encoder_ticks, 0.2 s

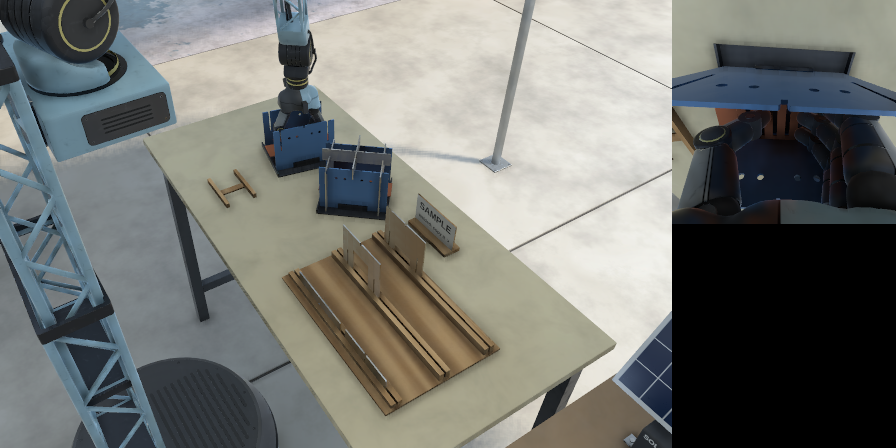R joints -20 76 8 89 -28 17 61, 651 289 910, 0 0 -100, 97 -22 0, 35, tips 0 -30 176, 30 28 178, 0 28 178, -30 28 178. Torso joints 897. Camera -106 -1020 1940, 41 61 -67, 83 -56 0
1823,2911,2139,3064,1735,2236,2744,35,0,-30,176,30,28,178,0,28,178,-30,28,178,897

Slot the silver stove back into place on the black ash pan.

1823,2908,2139,3069,1735,2235,2744,35,0,-30,176,30,28,178,0,28,178,-30,28,178,897
